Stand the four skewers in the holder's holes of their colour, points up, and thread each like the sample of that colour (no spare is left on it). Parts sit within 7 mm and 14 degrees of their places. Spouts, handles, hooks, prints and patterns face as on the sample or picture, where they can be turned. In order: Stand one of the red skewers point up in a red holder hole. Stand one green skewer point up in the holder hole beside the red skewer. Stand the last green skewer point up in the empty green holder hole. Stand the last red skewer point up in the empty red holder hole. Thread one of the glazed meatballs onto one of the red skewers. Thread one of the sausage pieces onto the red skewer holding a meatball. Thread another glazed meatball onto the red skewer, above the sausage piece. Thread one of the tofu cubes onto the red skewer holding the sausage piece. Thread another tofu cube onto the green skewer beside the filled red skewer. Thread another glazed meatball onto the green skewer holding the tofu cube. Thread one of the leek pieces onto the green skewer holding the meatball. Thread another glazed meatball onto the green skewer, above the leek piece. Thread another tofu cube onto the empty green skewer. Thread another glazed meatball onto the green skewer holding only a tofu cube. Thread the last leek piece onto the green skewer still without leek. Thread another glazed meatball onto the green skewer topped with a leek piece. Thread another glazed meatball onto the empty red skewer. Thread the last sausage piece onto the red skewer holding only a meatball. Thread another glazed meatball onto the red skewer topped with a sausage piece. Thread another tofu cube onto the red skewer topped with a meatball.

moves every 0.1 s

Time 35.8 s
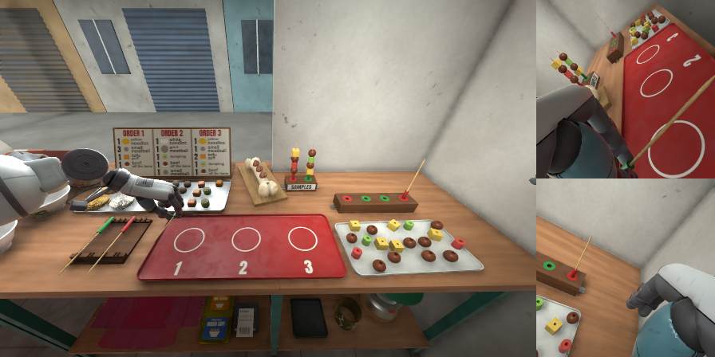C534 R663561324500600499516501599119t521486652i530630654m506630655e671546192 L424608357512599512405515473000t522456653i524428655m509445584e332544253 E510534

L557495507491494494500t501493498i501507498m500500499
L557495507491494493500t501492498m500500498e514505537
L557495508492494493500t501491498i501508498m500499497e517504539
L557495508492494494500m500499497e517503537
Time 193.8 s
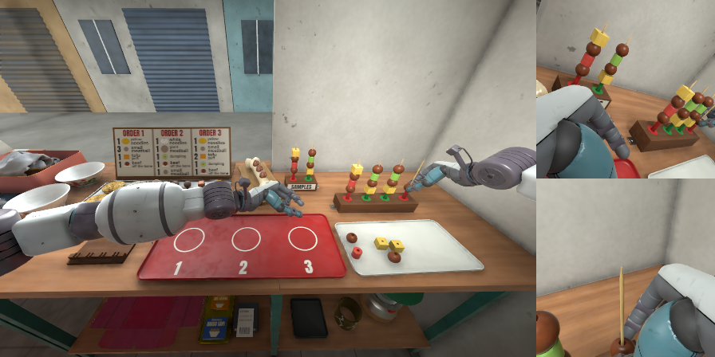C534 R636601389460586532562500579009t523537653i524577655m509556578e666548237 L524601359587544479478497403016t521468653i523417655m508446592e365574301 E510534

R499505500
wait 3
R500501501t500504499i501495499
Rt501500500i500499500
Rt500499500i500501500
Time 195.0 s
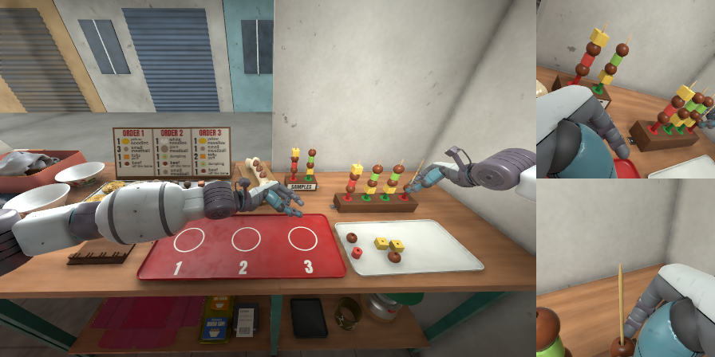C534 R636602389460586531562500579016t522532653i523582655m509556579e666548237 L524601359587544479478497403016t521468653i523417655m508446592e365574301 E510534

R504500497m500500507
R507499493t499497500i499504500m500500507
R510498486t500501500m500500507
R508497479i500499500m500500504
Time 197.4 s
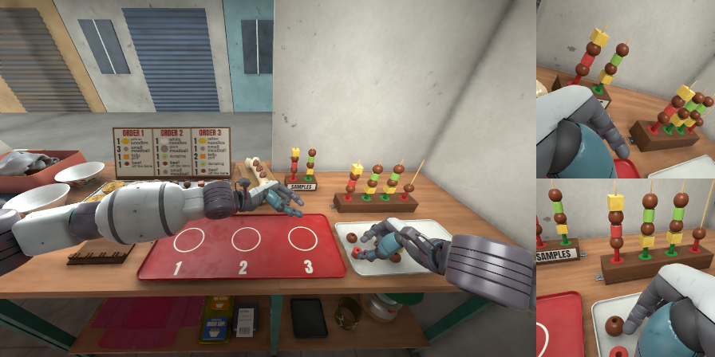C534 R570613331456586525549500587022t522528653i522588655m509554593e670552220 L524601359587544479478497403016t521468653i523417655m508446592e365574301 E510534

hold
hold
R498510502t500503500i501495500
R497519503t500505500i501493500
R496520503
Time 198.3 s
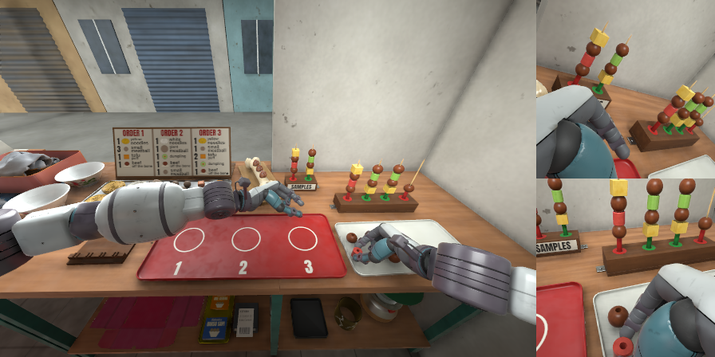C534 R569619332456586524549500587010t522535653i524578655m509554593e669555223 L524601359587544479478497403016t521468653i523417655m508446592e365574301 E510534

Rt500503499i501496499
Rt501510497i502490496m500500497
Rt502517495i503484494m500499496
Rt502519495i503483494
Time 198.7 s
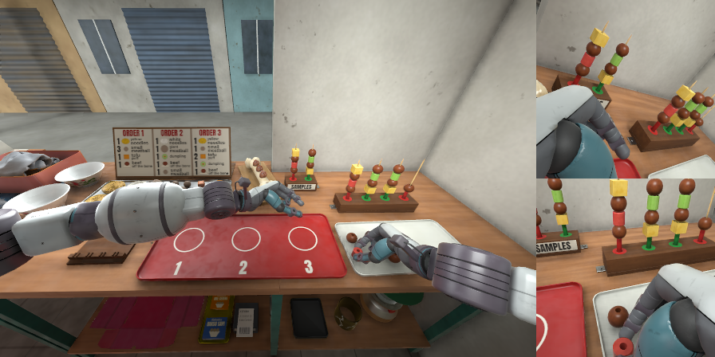C534 R569619332456586525549500587007t522536653i524575654m509554591e669555223 L524601359587544479478497403016t521468653i523417655m508446592e365574301 E510534

R500499500m500500496
R500495500i502483494m500500496
R500489501m500500496
R504480503m500500496
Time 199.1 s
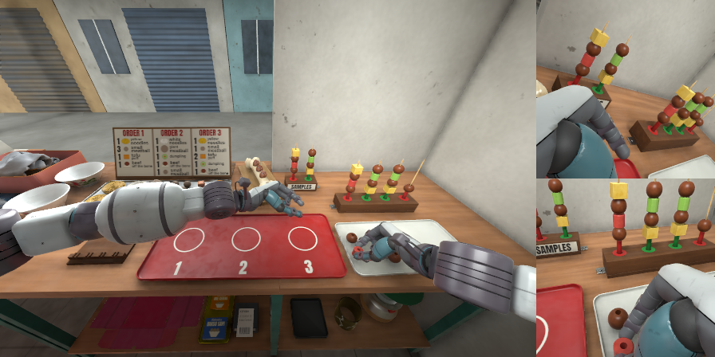C534 R569617332456586525549500587005t521538653i524574654m509554586e669554223 L524601359587544479478497403016t521468653i523417655m508446592e365574301 E510534

R510472506499501500500
R520468511m500500496
R528467516500502500500e503483488
R536468520500502500500m500501497
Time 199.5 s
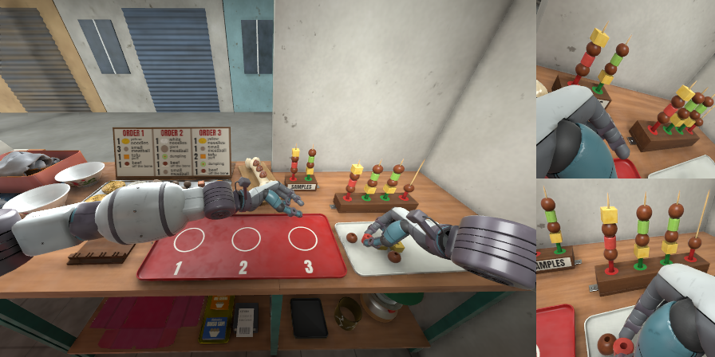C534 R576606336457587525550500587005t521538653i524574654m509554581e670549220 L524601359587544479478497403016t521468653i523417655m508446592e365574301 E510534

R539468522500502500500
R540469523500503500500
R540469523m500501498
R540469523500503500500
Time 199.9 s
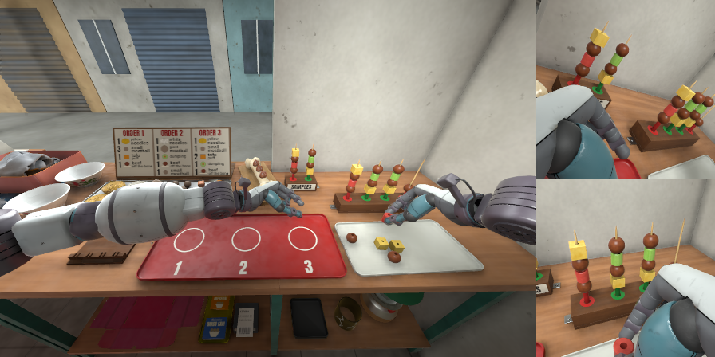C534 R591593345457587526553501585006t521538653i524574654m509555579e671545215 L524601359587544479478497403016t521468653i523417655m508446592e365574301 E510534

R540468523501503499500
R540469523501503499500
R540469523501503499500
R540469523500503500500
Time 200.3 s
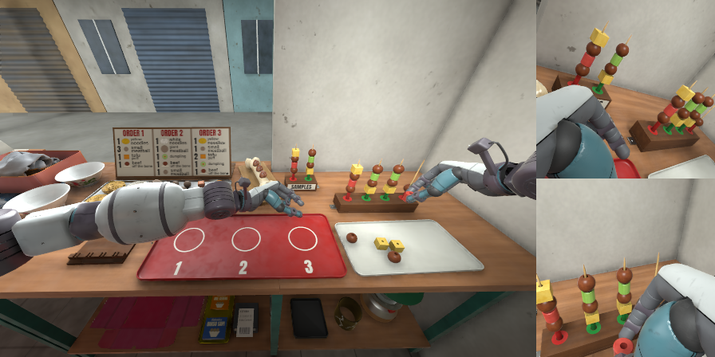C534 R607581355459587528556500583006t521538653i524574654m509556578e671543215 L524601359587544479478497403016t521468653i523417655m508446592e365574301 E510534

R539469524500503500500e500491507
R539472526
R538475528500503500500
R538481533500503500500
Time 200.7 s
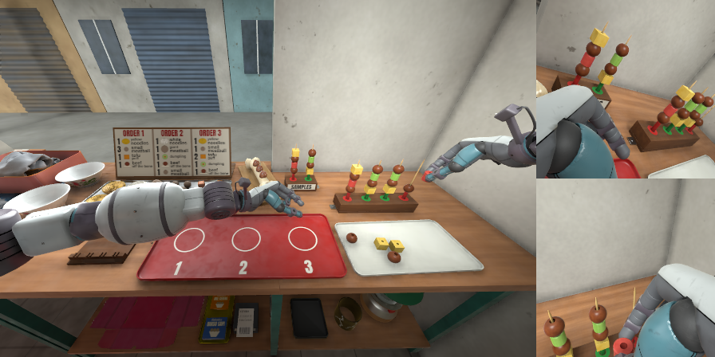C534 R623570365459587529558501581006t521538653i524574654m509556578e670540220 L524601359587544479478497403016t521468653i523417655m508446592e365574301 E510534

R536484537501503499500
R534489538501503499500
R531490535e494495528
R524493527500502500500
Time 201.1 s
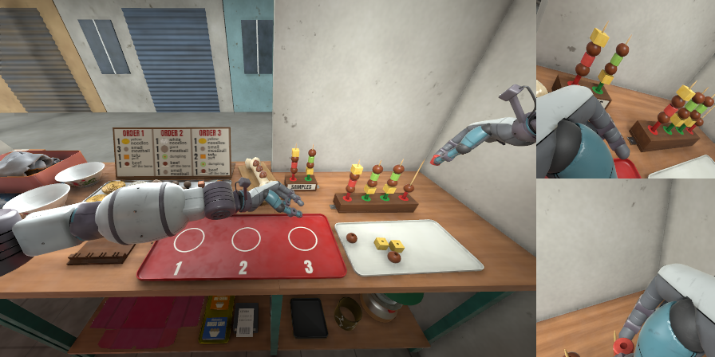C534 R637565380460587530561501579006t521538653i524574654m509556578e668540231 L524602359587544479478497403016t521468653i523417655m508446592e365574301 E510534

R516494518t504517495
R507499508
R502499503501501499500
hold
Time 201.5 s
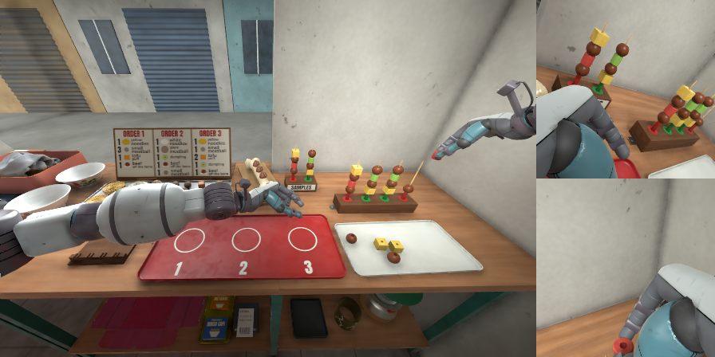C534 R641564385461587530562501579006t522538653i524574654m509556578e667539235 L524602359587544479478497403016t521468653i523417655m508446592e365574301 E510534

hold
R497501503
R493502506
R488504510
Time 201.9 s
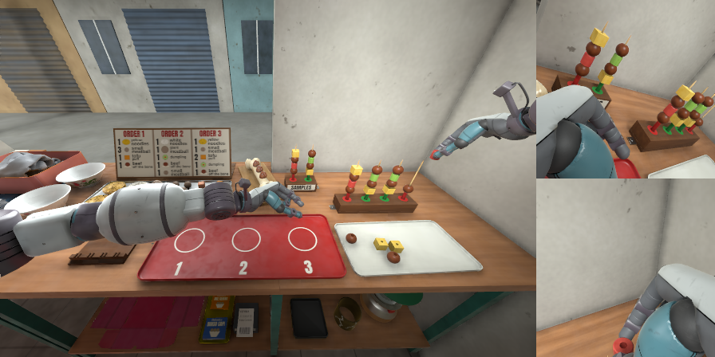C534 R640564386461587531562500578006t522538653i524574654m509556578e666539236 L524602359587544479478497403016t521468653i523417655m508446592e365574301 E510534

R487505511501500500500
R490508508
R496511504
R499514500
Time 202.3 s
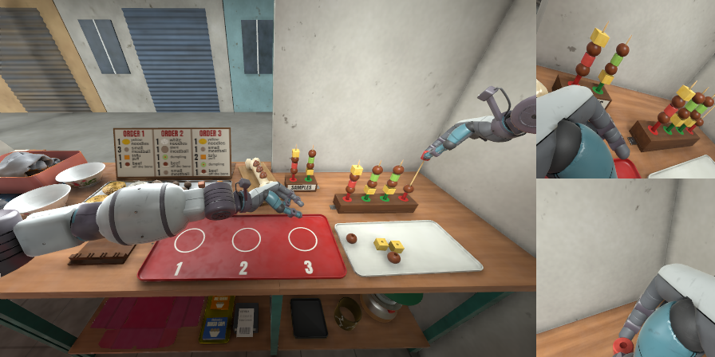C534 R636566389461587531562499578006t523538653i524574654m509556578e666540239 L524602359587544479478497403016t521468653i523417655m508446592e365574301 E510534

R500515500
R500519500
R501524500t501516495e501503498
R501527500
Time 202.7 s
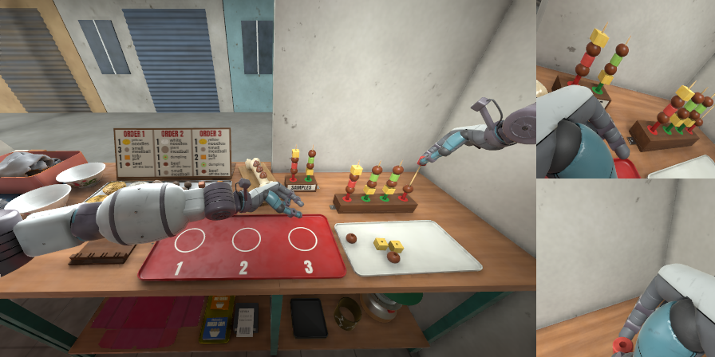C534 R636572389461586532562499578005t524538653i524574654m509556578e666542239 L524602359587544479478497403016t521468653i523417655m508446592e365574302 E510534

R501527500
R500526500
R500527500
R500527500
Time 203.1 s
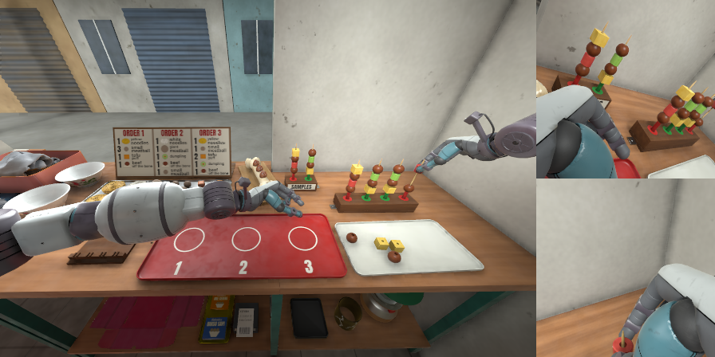C534 R636580389461586532562499578005t524539652i524574654m509556578e666543238 L524601359587544479478497403016t521468653i523417655m508446592e365574301 E510534

R500528500
R500528501t500516496
R500527500
R500523500e500502500
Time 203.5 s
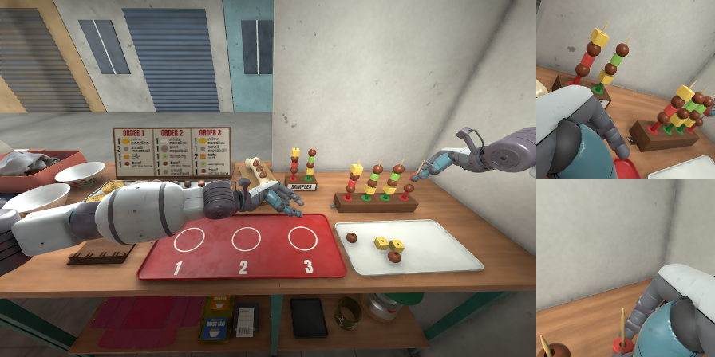C534 R636590389461586532562499578005t523539653i524574654m509556578e666546237 L524601359587544479478497403016t521468653i523417655m508446592e365574301 E510534

R500518500
R500512500
hold
hold
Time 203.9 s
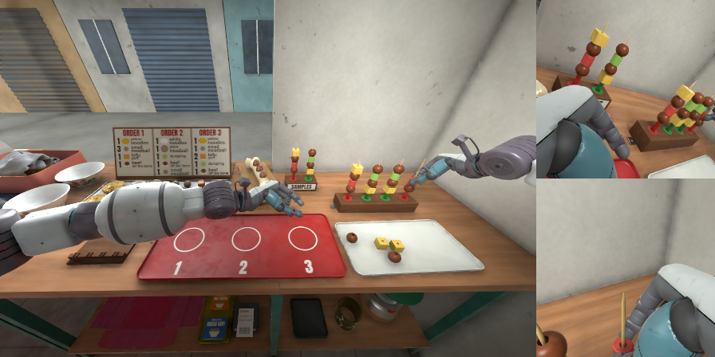C534 R636594389461586532562499578005t523539653i524574654m509556578e666546237 L524601359587544479478497403016t521468653i523417655m508446592e365573301 E510534

Rt500516495
hold
R500503501t499508498i501492498
R500502501t501500500i500499500
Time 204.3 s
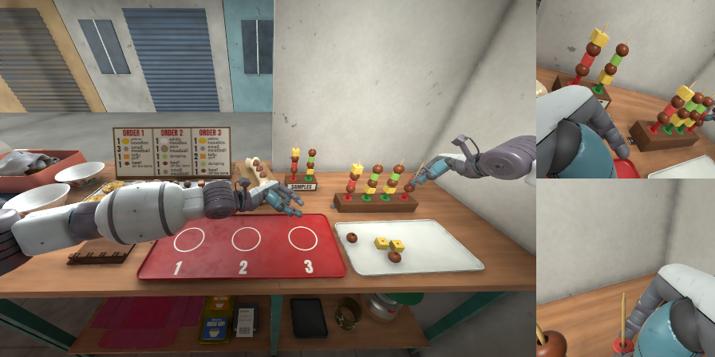C534 R636594389461586532562499578005t523539653i524574654m509556578e666546237 L524601359587544479478497403016t521468653i523417655m508446592e365573301 E510534

Rt500499500i500501500
R499502500
Rt500499500i500500499
Ri500501500
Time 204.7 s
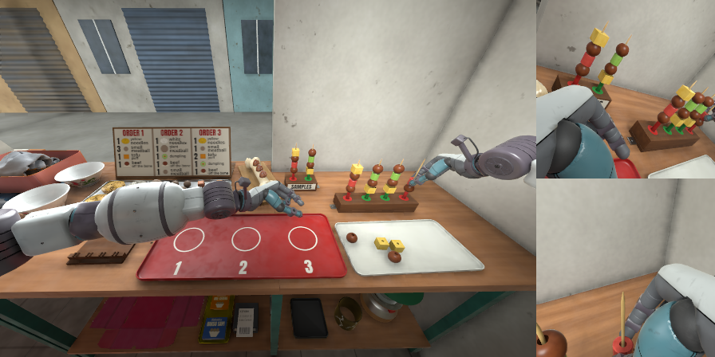C534 R636594389461587532562499578009t523536653i524576654m509556578e666546237 L524601359587544479478497403016t521468653i523417655m508446592e365573301 E510534

R500500500t500496500i499505500m500500501
Rt499491500i498511500m500500502
R502500499t499488500i498514500m500498509
R505500496t499493500i499509500m500498510
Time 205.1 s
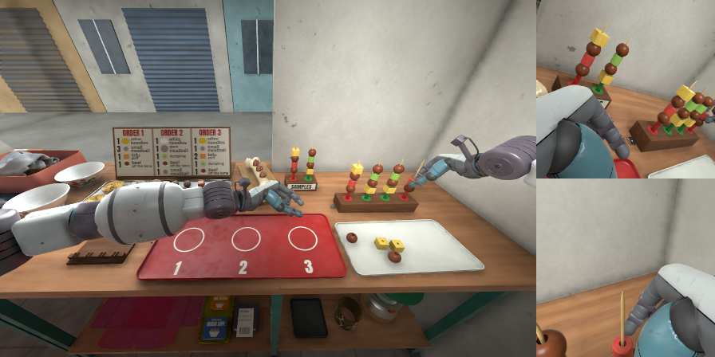C534 R636594389461587532562499578021t522528653i522586654m509555581e666546237 L524601359587544479478497403016t521468653i523417655m508446592e365573301 E510534

R509499490m500499509
R513497482m499501506
R510498474500499500500m499501504
R500500467500498500500
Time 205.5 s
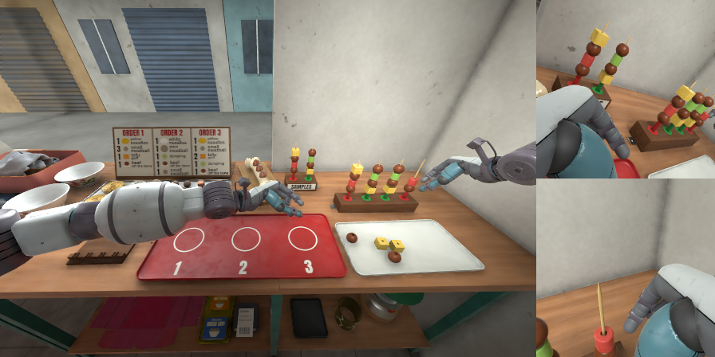C534 R640593381461587531562499579026t522525653i522590654m508554592e668546230 L524601359587544479478497403016t521468653i523417655m508446592e365573301 E510534

R484505466500497500500
R468508469499497500500m500500501
R456511474499497500500
R451512477499497500500e501498493
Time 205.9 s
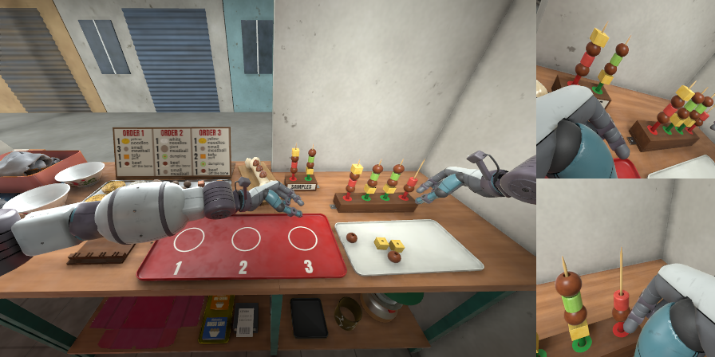C534 R627597368460587530559499581026t522525653i522590654m508554593e670546221 L524601359587544479478497403016t521468653i523417655m508446592e365573301 E510534

R450513478499497501500
R450511478500496501500
R449512477500496501500
R450512477499496500500
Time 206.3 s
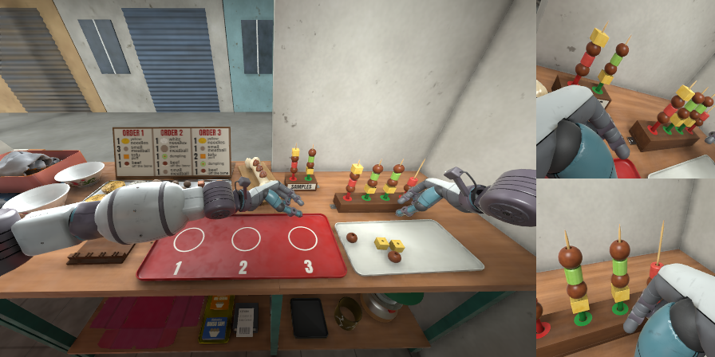C534 R607601359459587528555499583026t522525653i522590654m508554593e670547219 L524601359587544479478497403016t521468653i523417655m508446592e365573301 E510534

R450512478499497500500
R450512478499497500500
R450513478499497501500e498503511
R450513478499496501500
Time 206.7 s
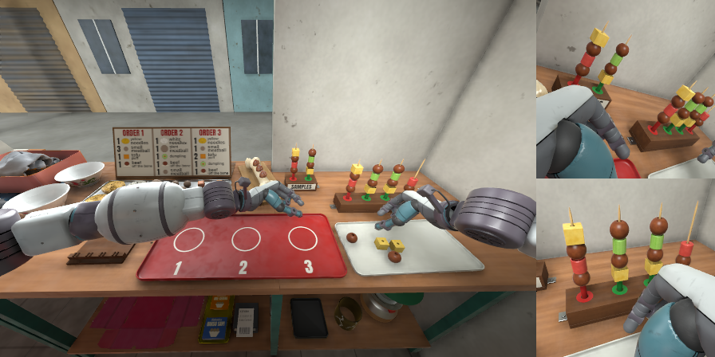C534 R587606350458587526552500585026t522525653i522590654m508554593e670549222 L524601359587544479478497403016t521468653i523417655m508446592e365574301 E510534

R453513481
R459516485500497500500
R470515491
R482513497
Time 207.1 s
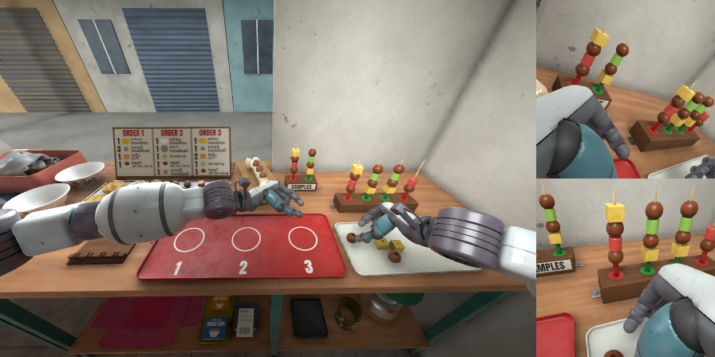C534 R573612344457587525549499587026t522525653i522590654m508554593e668553228 L524601359587544479478497403016t521468653i523417655m508446592e365574301 E510534

R492508500
hold
hold
hold
R499510502t500501500i500499500
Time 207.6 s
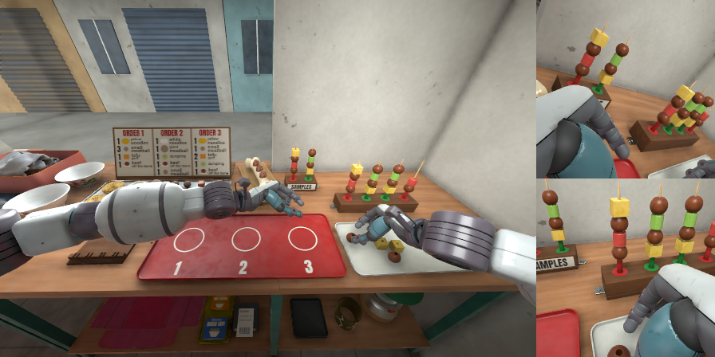C534 R571613344457587525549500587026t522525653i522590654m508554593e667554230 L524601359587544479478497403016t521468653i523417655m508446592e365574301 E510534

R497519503t499505500i500496500
R497520503
R498512502i500496500
Rt500504500i500496500
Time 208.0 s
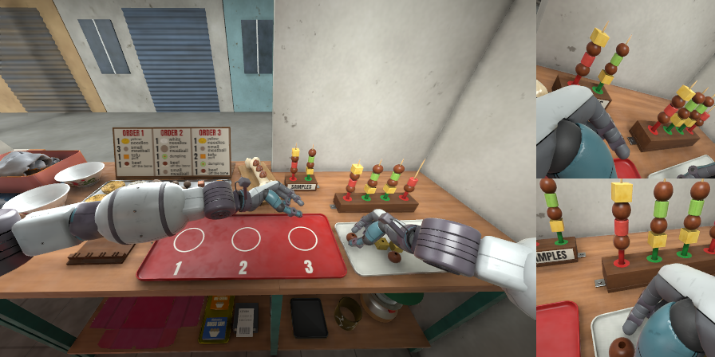C534 R570620345457587524549500587020t521530653i522587655m508554593e667557232 L524601359587544479478497403016t521468653i523417655m508446592e365573301 E510534

R499501500i500496500
Rt500504500i500496500
Rt500504500i500496500
Rt500504500i501496500
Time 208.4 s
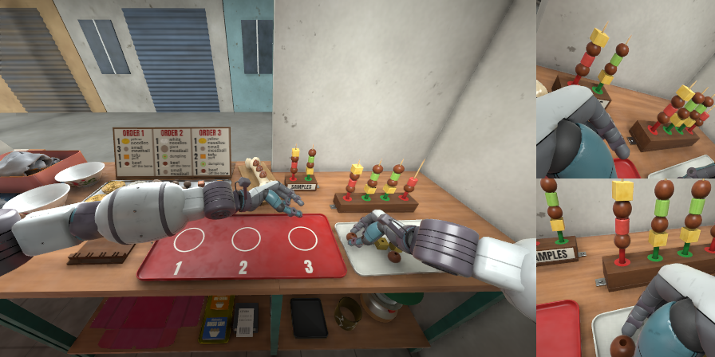C534 R570620345457587525549500587014t521534653i523583655m508554593e667557232 L524601359587544479478497403016t521468653i523417655m508446592e365574301 E510534

Rt500499500i500499500
Rt500503499i500496499m500500499
Rt501507498i501493498m500500496
R500495500t501510498i501491498e501494500
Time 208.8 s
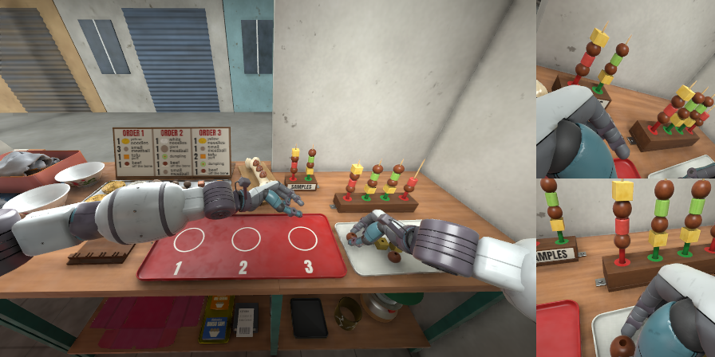C534 R570620345457587525549500587012t521535653i523581654m508554591e667557232 L524601359587544479478497403016t521468653i523417655m508446592e365574301 E510534

R500488500m500500496
R505477502t501510498i501491498m500500496
R511471504m500500496
R523465509500501500500i502491498m500500496
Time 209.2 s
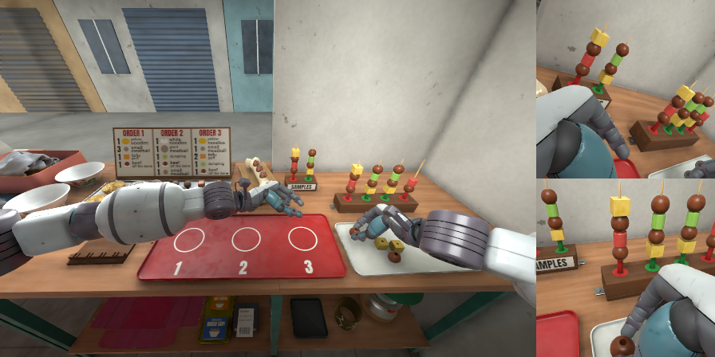C534 R572612346457587525549500587010t522536653i523580654m508554586e667554231 L524601359587544479478497403016t521468653i523417655m508446592e365574301 E510534

R532465513499502500500i501491498m500500496
R540464516500503500500
R542466517500503500500t501509498i501491498m500500496
R543466517500503500500e503485487
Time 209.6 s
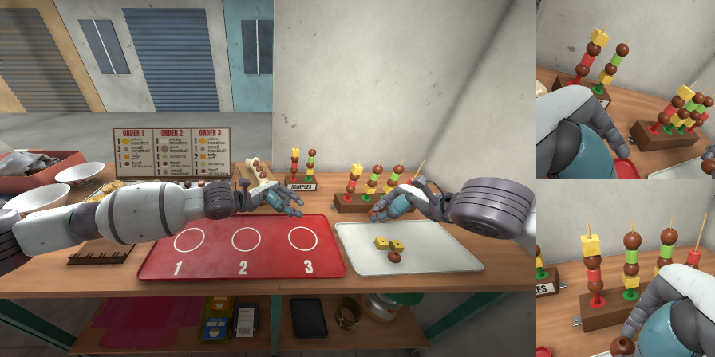C534 R587599352458587526552500585009t522537653i523578654m509554582e669549225 L524601359587544479478497403016t521468653i523417655m508446592e365574301 E510534

R542466517500503500500
R543465517500503500500t501510498m500501498
R543467516500503500500
R543465516500503500500
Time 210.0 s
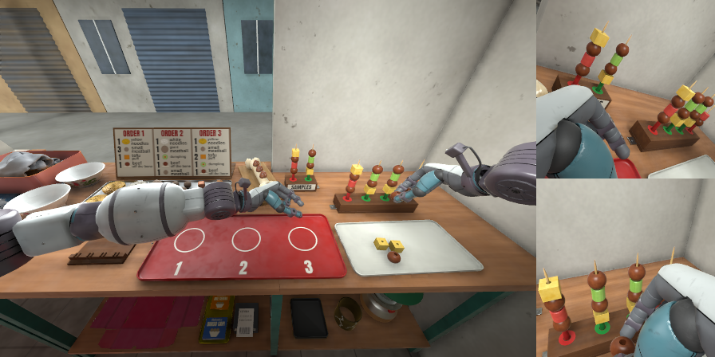C534 R604585359458587527555501583008t522538653i524578654m509555579e670544222 L524602359587544479478497403016t521468653i523417655m508446592e365574301 E510534

R543467517500503499500
R543467519501503499500
R542470521501503500500
R541474526500503500500e498492514
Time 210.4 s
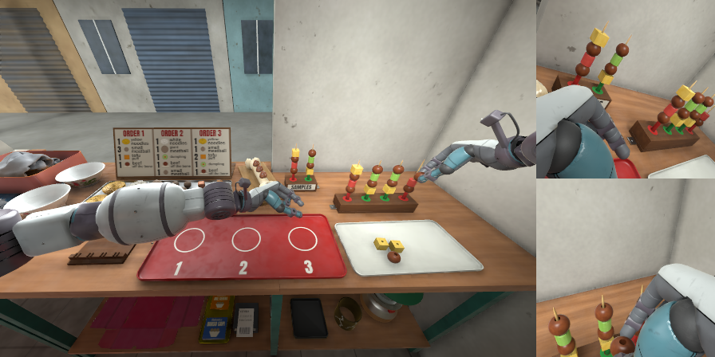C534 R621572367459587529558500581008t522538653i524578654m509555578e670542222 L524602359587544479478497403016t521468653i523417655m508446592e365574301 E510534

R540480531500503500500e497492519
R538484534500503499500
R536487533501503499500
R527490526
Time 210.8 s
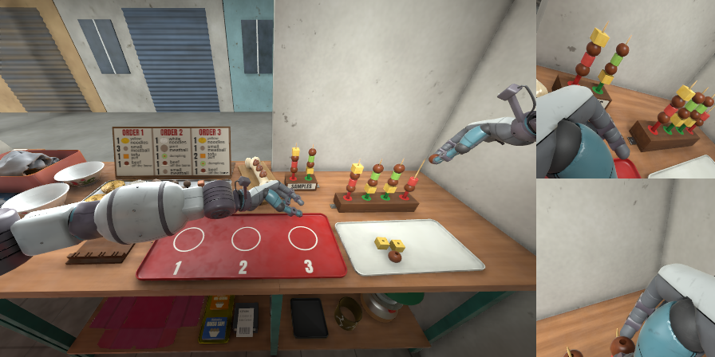C534 R634565378460587529561501580008t522538653i524578654m509555578e668539231 L524600359587544479478497403016t521468653i523417655m508446592e365573301 E510534

R518495517501502500500
R509498508
hold
R500500500
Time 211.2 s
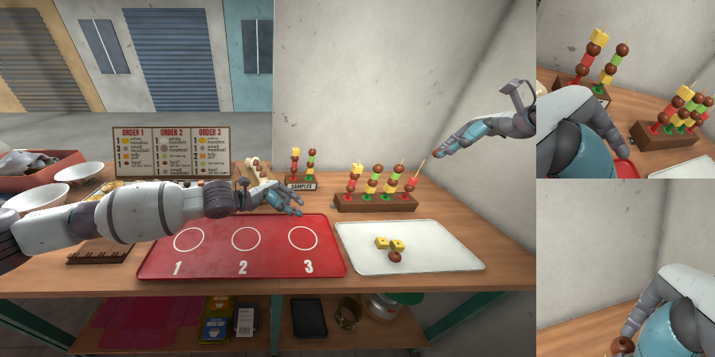C534 R641563384461587531562500578008t522538653i524578654m509555578e667539234 L524600359587544479478497403016t521468653i523417655m508446592e365573301 E510534

hold
hold
R497501503
R493502506
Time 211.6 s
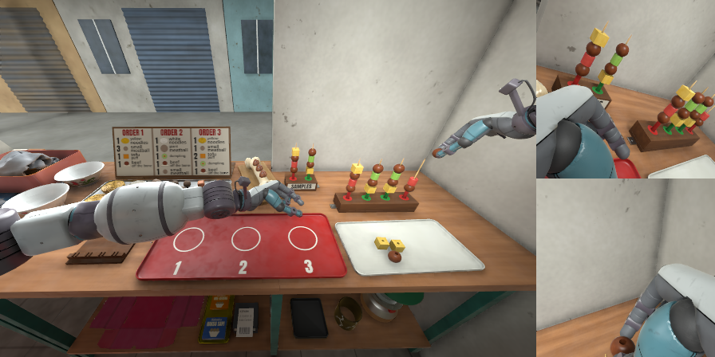C534 R641563385461587531562500578008t522538653i524578654m509555578e667539235 L524600359587544479478497403016t521468653i523417655m508446592e365573301 E510534

R488503509
R487504510
R490507508
R495510504
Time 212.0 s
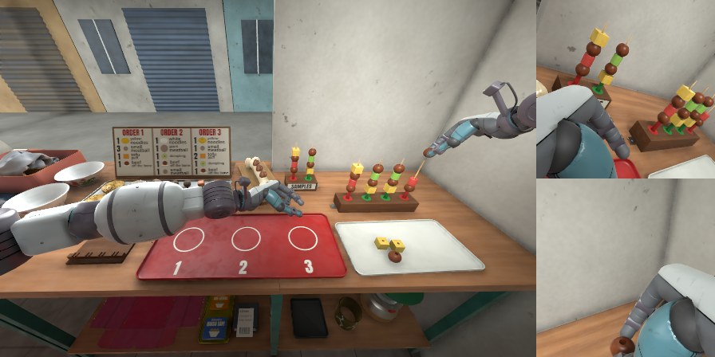C534 R636564388461587531562500578008t522538653i524578654m509555578e666539239 L524600359587544479478497403016t521468653i523417655m508446592e365573301 E510534

R499512501
R500512499
R501514499e501501496
R500516500
